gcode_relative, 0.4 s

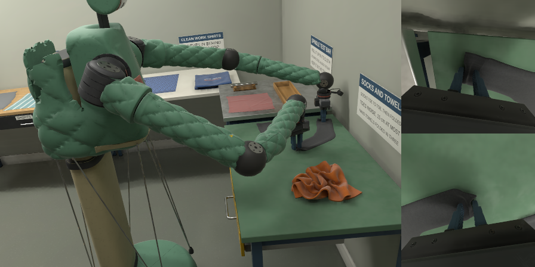R 802 71 834, 1 0 -100, -91 -41 -1, 21. L 1008 342 834, 0 0 -100, -16 -99 0, 22. Base. Camera 446 -1346 1617, -5 90 -43, 99 0 -11

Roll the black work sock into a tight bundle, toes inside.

T1 G91 G1 X9.7 Y4.5 Z-0.9 A0.1 B0.1 C0.1 S6.0
T2 G91 G1 X-1.9 Y-10.8 Z0.1 A-0.2 B0.1 C0.0 S5.8
